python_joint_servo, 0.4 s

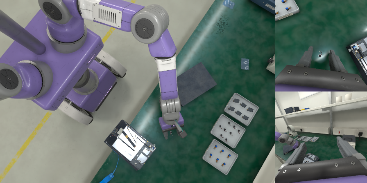R joints 39 20 -10 121 94 72 21, 463 -340 295, 86 50 -9, 50 -86 4, 94. L joints 11 69 21 80 115 -14 10, 633 27 27, 44 -36 -82, -63 -77 0, 50. Torso joints 249. Camera 470 -9 932, -9 12 -99, 82 57 0
right.servo_j([0.688, 0.351, -0.169, 2.109, 1.636, 1.258, 0.367])
right.gripper.move(0.094)
left.servo_j([0.184, 1.201, 0.361, 1.391, 2.003, -0.243, 0.179])
left.gripper.move(0.050)
torso.move(0.249)

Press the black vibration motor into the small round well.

right.servo_j([0.687, 0.352, -0.169, 2.108, 1.636, 1.258, 0.368])
left.servo_j([0.183, 1.228, 0.348, 1.373, 1.991, -0.227, 0.184])
left.gripper.move(0.024)
